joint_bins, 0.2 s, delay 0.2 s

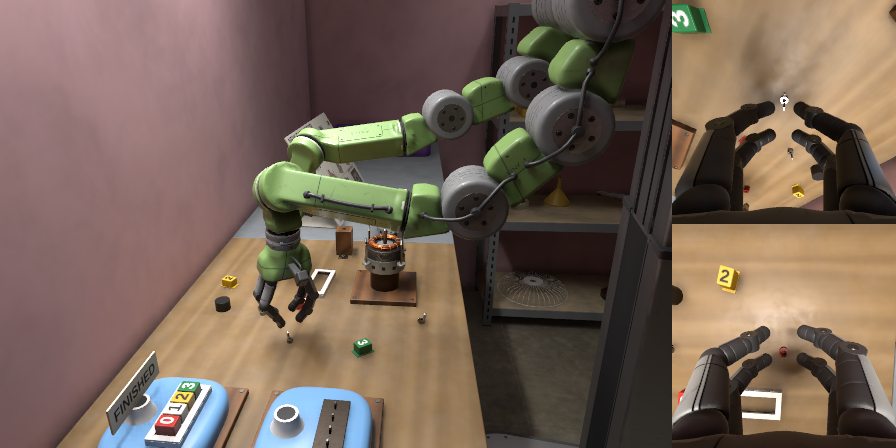R joints -17 25 32 27 155 76 -102, 677 -33 66, 34 4 -94, 14 -99 0, 29, tips 18 -23 147, 18 23 147, -18 23 146, -18 -23 146. L joints 7 9 24 66 145 119 -5, 552 235 61, 7 -8 -99, 75 67 0, 20, tips 19 18 147, 18 -18 146, -18 -17 146, -18 18 146. Torso joints 796. Base. Camera 214 987 563, 28 -89 -37, -96 -28 -4

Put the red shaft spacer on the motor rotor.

128 128 128 128 128 128 128 59 128 128 128 128 128 128 128 128 128 128 128 128 128 128 128 128 128 128 128 40 128 128 128 128 128 128 128 128 128 128 128 128 128 128 128 128
